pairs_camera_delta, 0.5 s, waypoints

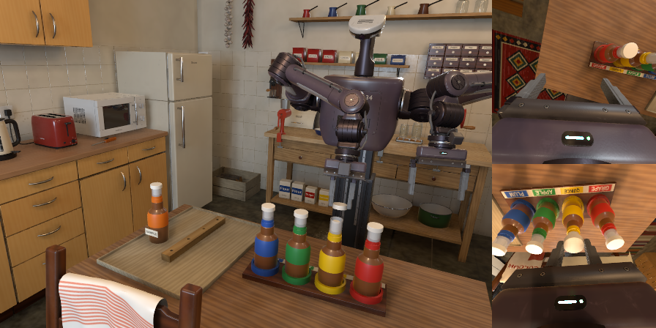R 265 111 972, -15 99 -3, 94 13 -33, 39. L 507 77 923, -9 99 6, -96 -10 26, 110. Base. Camera 646, 3 -96 -29

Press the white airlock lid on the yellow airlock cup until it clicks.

R: position x=-2 y=+0 z=+1 grip=-11 | L: position x=-2 y=-1 z=-1 | base forward=+0 left=+0 turn_left=+0.0
